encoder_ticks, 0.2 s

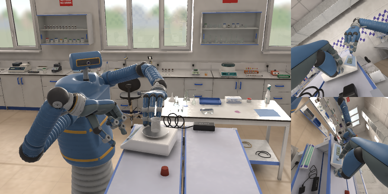R joints 146 103 88 89 118 99 108, 416 -750 76, 57 -6 -82, 37 91 20, 36, tips 27 32 198, 27 119 199, 11 70 119, -19 65 106. L joints 113 -19 78 56 8 -20 -70, 532 -577 68, -2 -67 -74, -1 74 -67, 15, tips 27 -56 197, 37 -94 200, 7 -99 200, -22 -93 194. Torso joints 606. Camera 704 -1832 619, -14 94 -31, 99 14 -2
3710,3216,3052,3065,3395,3171,3277,36,27,32,198,27,119,199,11,70,119,-19,65,106,3338,1830,2935,2689,2138,1824,1254,15,27,-56,197,37,-94,200,7,-99,200,-22,-93,194,606

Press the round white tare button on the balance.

3704,3222,3038,3069,3395,3155,3266,37,26,32,197,27,118,199,11,70,119,-19,65,106,3338,1829,2932,2687,2138,1822,1256,0,27,-59,196,37,-92,199,7,-96,199,-22,-91,193,606
